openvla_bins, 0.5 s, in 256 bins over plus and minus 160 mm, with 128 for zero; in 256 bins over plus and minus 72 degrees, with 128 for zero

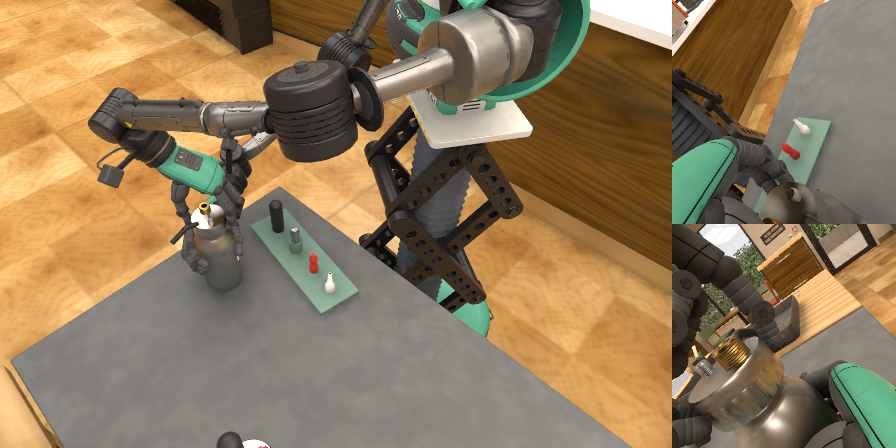R -210 59 890, 44 81 -38, -89 33 -32, 49, tips 16 13 123, 21 76 125, 5 78 125, -13 83 121, -27 87 109. L -217 -10 845, -1 67 74, -100 -4 2, 56, tips 15 -10 125, 24 -82 126, 7 -81 126, -11 -43 56, -22 -42 51. Base. Camera 794, 1 -67 -74

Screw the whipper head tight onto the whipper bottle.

128 128 128 128 128 128 91 128 128 128 128 128 128 128 128 128 128 128 128 128 128 128 128 113 112 128 105 102 183 128 133 128 127 124 128 128 123 128 128 129 132 127 128 131 128 128 128
